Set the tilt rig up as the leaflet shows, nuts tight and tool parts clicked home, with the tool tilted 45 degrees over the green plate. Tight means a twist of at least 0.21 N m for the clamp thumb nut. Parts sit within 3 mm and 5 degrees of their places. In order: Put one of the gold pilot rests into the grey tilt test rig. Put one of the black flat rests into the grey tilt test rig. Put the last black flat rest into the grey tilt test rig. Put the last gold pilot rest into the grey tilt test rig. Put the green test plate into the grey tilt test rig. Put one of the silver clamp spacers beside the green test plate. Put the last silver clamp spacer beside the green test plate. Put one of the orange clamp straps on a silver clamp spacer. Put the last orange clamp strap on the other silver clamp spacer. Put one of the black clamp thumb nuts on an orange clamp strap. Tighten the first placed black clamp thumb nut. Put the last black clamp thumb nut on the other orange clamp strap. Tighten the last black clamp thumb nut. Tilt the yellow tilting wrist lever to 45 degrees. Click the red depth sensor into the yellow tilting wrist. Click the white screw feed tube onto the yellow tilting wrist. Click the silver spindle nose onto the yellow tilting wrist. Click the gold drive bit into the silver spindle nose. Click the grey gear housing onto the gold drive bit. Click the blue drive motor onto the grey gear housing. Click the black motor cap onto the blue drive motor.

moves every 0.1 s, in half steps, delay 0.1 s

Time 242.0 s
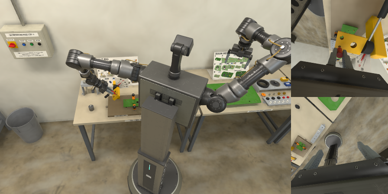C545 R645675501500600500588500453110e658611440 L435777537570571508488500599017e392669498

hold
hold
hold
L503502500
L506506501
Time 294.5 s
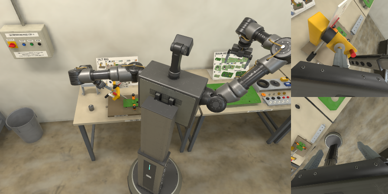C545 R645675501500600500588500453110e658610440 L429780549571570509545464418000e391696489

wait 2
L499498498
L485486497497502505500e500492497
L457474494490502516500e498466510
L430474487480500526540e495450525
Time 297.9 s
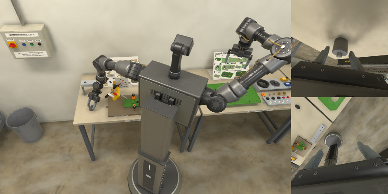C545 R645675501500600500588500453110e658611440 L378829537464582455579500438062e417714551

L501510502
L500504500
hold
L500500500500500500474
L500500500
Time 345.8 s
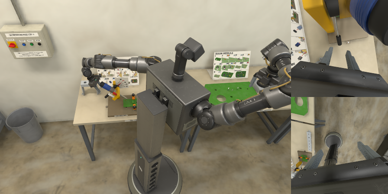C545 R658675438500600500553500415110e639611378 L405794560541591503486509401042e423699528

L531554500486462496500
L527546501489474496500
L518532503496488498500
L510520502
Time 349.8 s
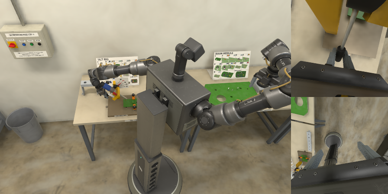C545 R659675438500600500553500415110e639611378 L416816561539592504512500401022e426715524

L500500500500500500515
L499500498500500500512
hold
hold
hold
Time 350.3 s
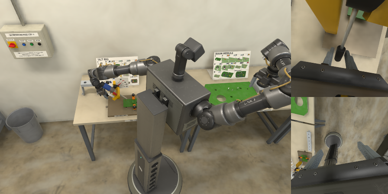C545 R658675438500600500553500415110e639611378 L415816561539592504512500401034e426715524

hold
L498492501
L490476500501500502500
L480458498
L473442496
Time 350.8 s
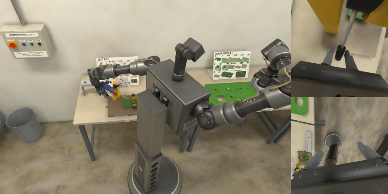C545 R659675438500600500553500415110e639611378 L415814561539592505512500401034e425713524

L469428497
L463414496
L462412495499500498540
L471426496499500498540
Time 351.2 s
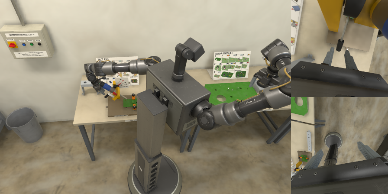C545 R658675438500600500553500415110e639611378 L408799560538592505512500401034e422703522

L480448498500500500540
L486466499500500500540e497468503
L492482499500500500540e498478504
L497492500500500500537
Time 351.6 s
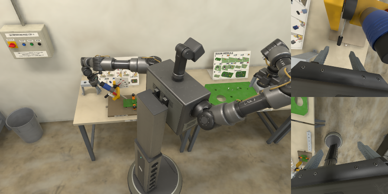C545 R659675438500600500553500415110e639611378 L403787560538592505512500401072e421693523

hold
hold
hold
L487488497
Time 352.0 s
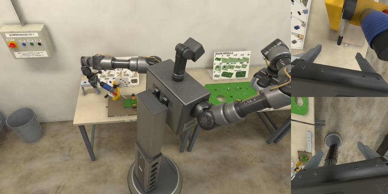C545 R659675438500600500553500415110e639611378 L403786560538592505512500401109e421692523

L473474496
L459458495
L451450494
L448450493
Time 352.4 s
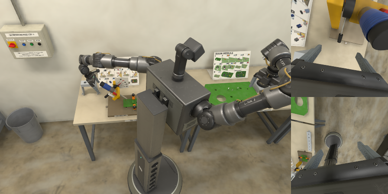C545 R658675438500600500553500415110e639611378 L398781559539592505512500401109e422689527

L458458496
L472470497
L482480497
L490490498
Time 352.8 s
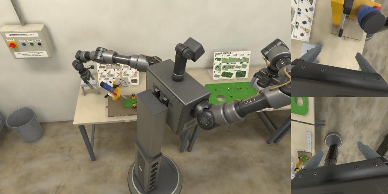C545 R659675438500600500553500415110e639611378 L389772558538592505512500401109e424686537

hold
hold
hold
hold
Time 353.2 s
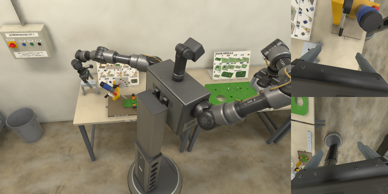C545 R659675438500600500553500415110e639611378 L388771558538592505512500401109e424686537

hold
L500502500
hold
L500502500
hold
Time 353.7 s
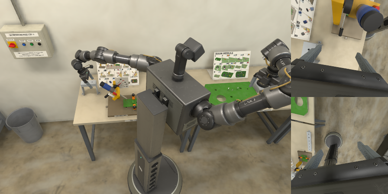C545 R659675438500600500553500415110e639611378 L388771558538592505512500401109e424686538

hold
hold
hold
hold
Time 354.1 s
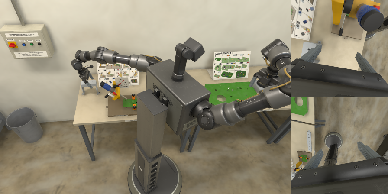C545 R658675438500600500553500415110e639611378 L388771558538592505512500401109e424687538

hold
hold
hold
hold
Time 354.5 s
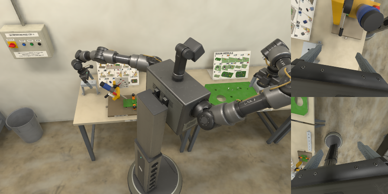C545 R659675438500600500553500415110e639611378 L388771558538592505512500401109e424687538

done
